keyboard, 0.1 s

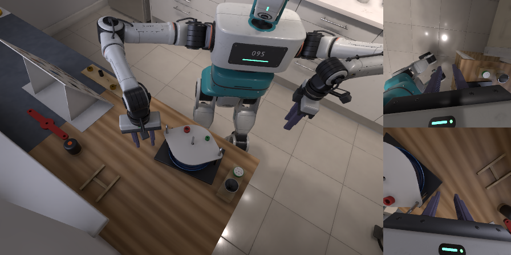R -116 743 394, 1 100 0, -98 1 -18, 45. L 425 650 457, 0 100 0, -32 0 -95, 34. Base. Camera 1647, 7 84 54, 100 -8 0

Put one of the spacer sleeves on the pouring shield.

B 0 0 -0.4
